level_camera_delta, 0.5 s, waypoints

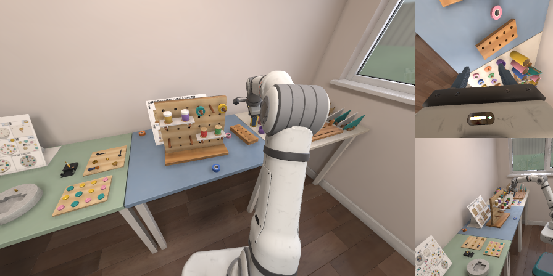R 252 380 692, 19 92 35, -6 -35 94, 66. Base. Head -5 37. Camera 614, 0 60 80, 100 0 0

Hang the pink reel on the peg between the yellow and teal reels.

R465579594485554544500 B500500500
